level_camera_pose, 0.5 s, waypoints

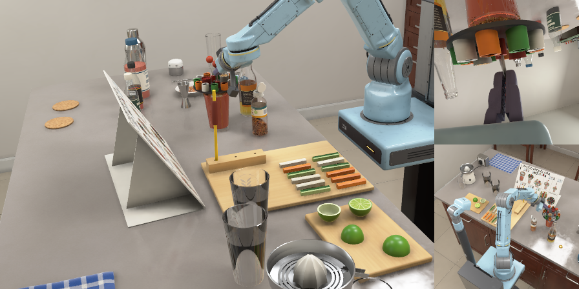R -38 509 1575, -40 56 72, -87 0 -48, 2. Base. Camera 714, -3 43 90, 100 8 0
R491627644460556572413500452002 B500500500

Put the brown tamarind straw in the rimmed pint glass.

R490627644460556572413500452013
